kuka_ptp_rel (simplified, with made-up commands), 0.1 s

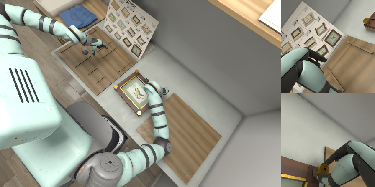R joints 49 34 -43 101 61 -125 124, 540 -172 69, -1 0 -100, 86 -52 0, 11, tips 13 22 104, 13 54 105, 6 38 52. L joints 80 94 -86 130 69 -54 77, 449 288 159, 0 0 -100, -98 18 0, 60, tips 13 10 103, 13 -89 104, 5 -36 62. Torso joints 250. Base. Camera 183 -228 871, 31 18 -93, 68 -73 8

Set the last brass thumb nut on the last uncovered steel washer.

R: PTP_REL {A1 -0.13, A2 0.00, A3 -0.10, A4 0.01, A5 -0.20, A6 0.17, A7 -0.01}
R: GRIP(0.0)
L: GRIP(60.5)
